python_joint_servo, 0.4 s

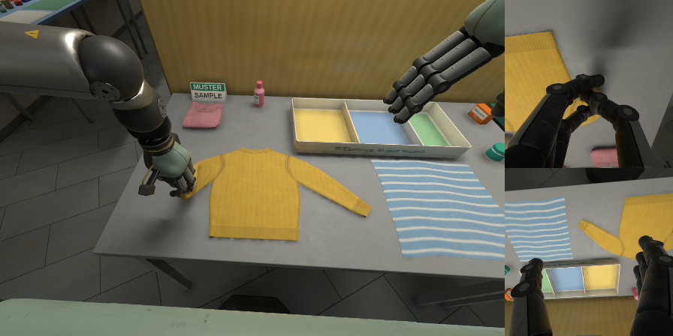R joints -7 146 37 113 -79 59 53, 403 -270 374, 0 0 -100, 0 100 0, 126, tips 0 -75 145, 23 74 147, 0 74 147, -23 74 147. L joints 124 45 -116 132 -73 16 74, 407 198 115, 0 -1 -100, 18 98 -1, 0, tips 0 -1 141, 23 10 141, 0 -14 150, -23 12 141. Torso joints 659. Base. Head 3 52. Camera 129 4 559, 61 3 -79, 5 -100 0
right.servo_j([-0.118, 2.556, 0.653, 1.972, -1.371, 1.027, 0.928])
right.gripper.move(0.126)
right.move_thumb(0.000, -0.075, 0.145)
right.move_index(0.023, 0.074, 0.147)
right.move_middle(0.000, 0.074, 0.147)
right.move_ring(-0.023, 0.074, 0.147)
left.servo_j([2.159, 0.780, -2.026, 2.297, -1.272, 0.283, 1.290])
left.gripper.move(0.000)
left.move_thumb(0.000, -0.001, 0.141)
left.move_index(0.023, 0.010, 0.141)
left.move_middle(0.000, -0.014, 0.150)
left.move_ring(-0.023, 0.012, 0.141)
torso.move(0.659)
base.move(0.000, 0.000, 0.000)
head.move(0.051, 0.907)

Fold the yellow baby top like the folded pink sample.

left.servo_j([2.162, 0.769, -2.017, 2.298, -1.273, 0.292, 1.281])
left.move_thumb(0.000, -0.015, 0.132)
left.move_index(0.023, 0.010, 0.140)
left.move_middle(0.000, 0.012, 0.139)
left.move_ring(-0.023, 0.011, 0.141)
